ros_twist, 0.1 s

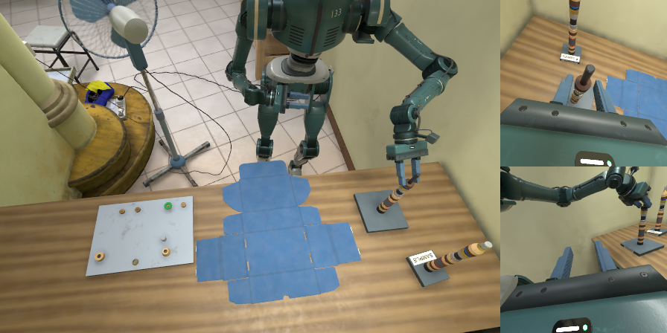R 302 -14 244, 12 99 0, 99 -12 1, 42. L 640 288 239, 75 19 -64, 25 -97 0, 39. Base. Camera 1076 -220 967, -54 0 -84, -3 100 1

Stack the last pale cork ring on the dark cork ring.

right_twist: {linear: {x: 0.000, y: 0.000, z: 0.000}, angular: {x: 0.00, y: 0.00, z: 0.00}}
right_gripper: {position: 0.042}
left_twist: {linear: {x: -0.118, y: -0.033, z: 0.051}, angular: {x: 0.00, y: 0.00, z: 0.00}}
left_gripper: {position: 0.039}
cmd_vel: {linear: {x: 0.000, y: 0.000}, angular: {z: 0.00}}
